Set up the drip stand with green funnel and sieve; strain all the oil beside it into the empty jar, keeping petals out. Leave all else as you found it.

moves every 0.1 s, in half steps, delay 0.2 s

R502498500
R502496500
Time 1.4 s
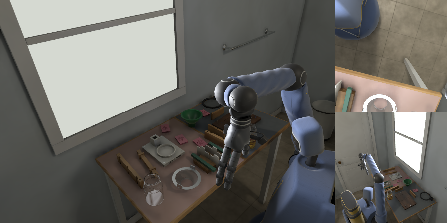C532 R551651398500600500439500421153t500408677i515590678m485590678e627611484

R502492500e498494500
R502484498e500484500
R502476498e500476500
R502470500e500472500
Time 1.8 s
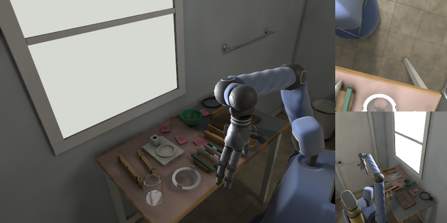C532 R551649398500600500439500421153t500408677i515590678m485590678e627609484

R502464500e500466500
R502458500e498462502
R502452498e494462502
R502448498e492462504
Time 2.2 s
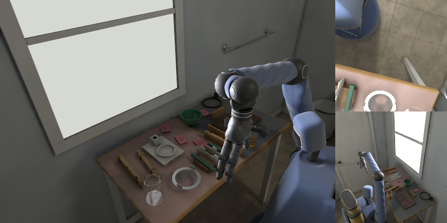C532 R551640398500600500439500421153t500408677i515590678m485590678e627602485

R502452498e496460502
R502456500e498460502
R502458500e498460500
R502458498e500460500
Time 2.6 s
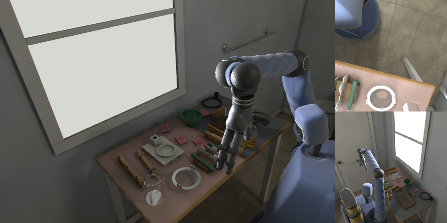C532 R551631398500600500439500421153t500408677i515590678m485590678e626593485

R502462498e500460498
R504460498e500460500
R502456500e498460502
R502458500e498460502
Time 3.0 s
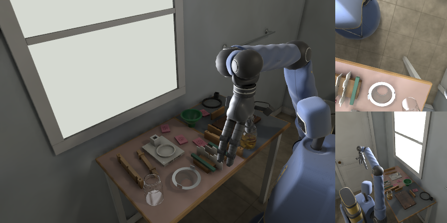C532 R551622398500600500439500421153t500408677i515590678m485590678e626584485

R502460500e500460500
R502458498e498460500
R504458498e498460500
R502460498e500460500
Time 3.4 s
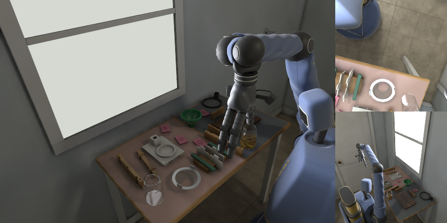C532 R551612398500600500439500421153t500408677i515590678m485590678e626575485

R502460500e500460500
R502456500e498460502
R502456500e498460502
R502458498e498460500
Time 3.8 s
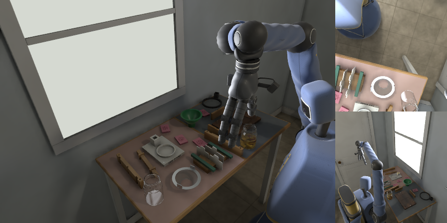C532 R551603398500600500439500421153t500408677i515590678m485590678e626566485

R504456498e498460500
R504458498e498460500
R502460500e500460500
R502458500e498460500
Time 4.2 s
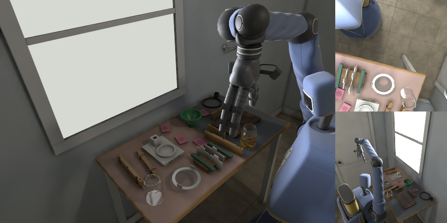C532 R551595398500600500439500421153t500408677i515590678m485590678e626558485

R502456498e498460502
R502460498e500460500
R502460500e500460500
R502458500e498460502
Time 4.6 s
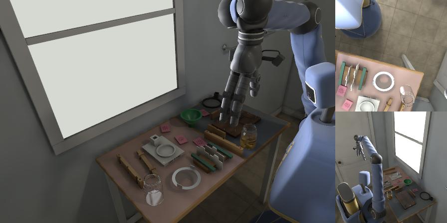C532 R551585398500600500439500421153t500408677i515590678m485590678e626549485

R504456500e498460502
R504458498e498460500
R502458498e500460500
R502460498e500460500
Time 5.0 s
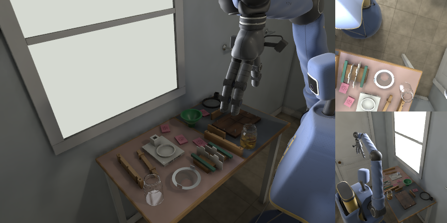C532 R551576398500600500439500421153t500408677i515590678m485590678e626540485

R502460498e498460500
R502456500e498460502
R502456500e498460502
R504462500e500460500
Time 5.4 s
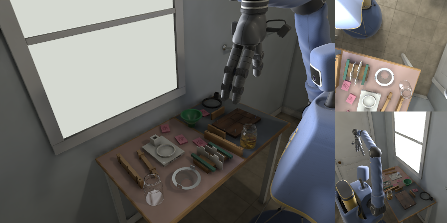C532 R551568398500600500439500421153t500408677i515590678m485590678e627531485

R504470498e504458496
R502476498e504464496
R502482498e500480498
R502490500e498494502
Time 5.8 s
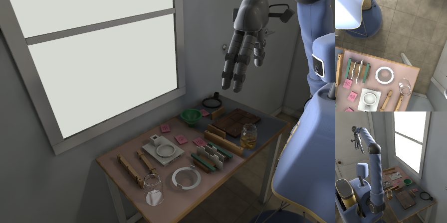C532 R551561398500600500439500421153t500408677i515590678m485590678e627522484

R502494500
hold
hold
hold
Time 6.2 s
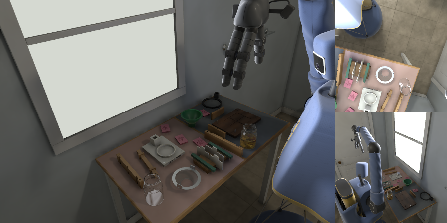C532 R551561398500600500439500421153t500408677i515590678m485590678e627521484

E492506
E468524
E435549
E404571
E387583
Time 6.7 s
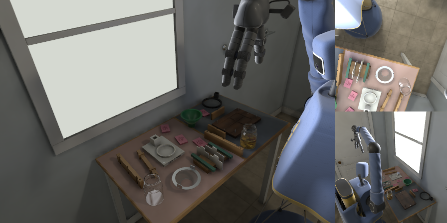C532 R551561398500600500439500421153t500408677i515590678m485590678e627521484

E390581
E412565
E446540
hold
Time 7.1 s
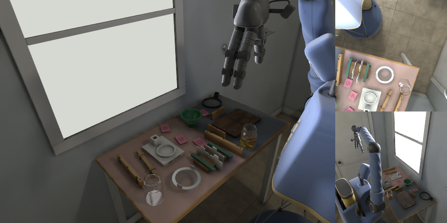C532 R551561398500600500439500421153t500408677i515590678m485590678e627521484

hold
hold
hold
hold
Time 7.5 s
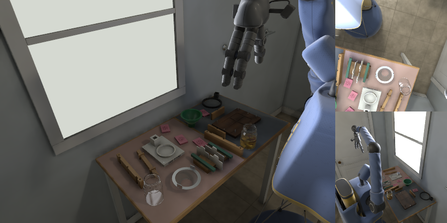C532 R551561398500600500439500421153t500408677i515590678m485590678e627521484

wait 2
B499505498
B496514494
B494524489
B492533485
B491541482
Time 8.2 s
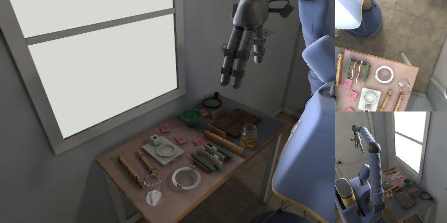C532 R548560396499600500437500422153t500408677i515590678m485590678e626521479

B489548478
B488554475
B486559473
B486562472
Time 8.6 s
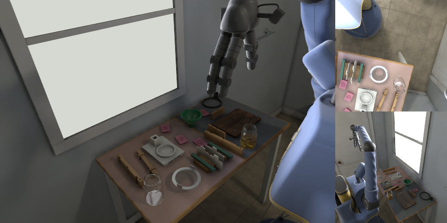C532 R536560384500600500432500426153t500408677i515590678m485590678e619521463

B485565471
B485567471
B485566471
B486564471
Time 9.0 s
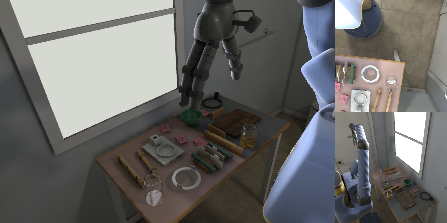C532 R521560371500600500427500432153t500408677i515590678m485590678e609521441

B486561472
B487556475
B488550478
B490544480
